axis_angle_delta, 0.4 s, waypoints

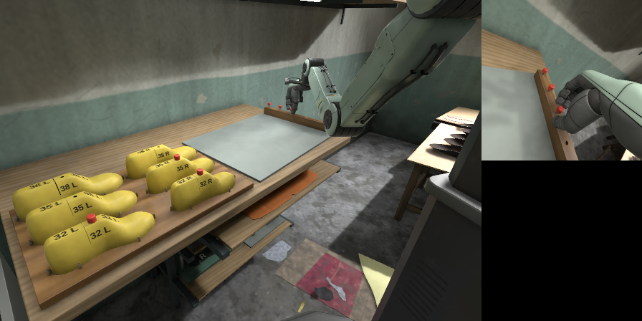R 805 -161 72, 14 -3 -99, 97 -22 14, 29, tips 19 32 149, 31 79 150, 8 80 150, -13 48 80. Base. Camera -256 448 444, 83 -28 -48, -31 -95 2

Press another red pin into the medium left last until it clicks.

position: 0.0 0.0 0.0; gripper: 1.4; thumb: 0.0 0.8 0.0; index: 0.0 -0.8 0.0; middle: 0.0 -0.7 0.0; ring: 0.0 0.0 0.0
base: 0.0 0.0 0.0
